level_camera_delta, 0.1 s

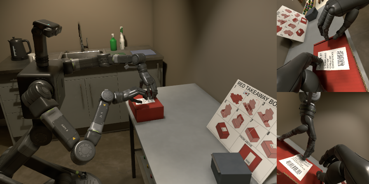R 4 553 1159, 65 69 31, 63 -72 30, 18, tips 15 30 125, 21 63 125, 4 64 126, -13 63 121, -28 66 109. L 26 576 1284, -6 99 9, -57 -10 82, 96, tips 15 12 123, 21 -102 125, 4 -104 126, -13 -106 121, -28 -104 102. Base. Camera 1530, -1 40 92, 100 3 0

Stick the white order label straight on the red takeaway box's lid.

R517514496495499511501t500500500i500500500m500500500r500500500 L499509504503499503499t500500500i500496498m497498501r500500500l500500500
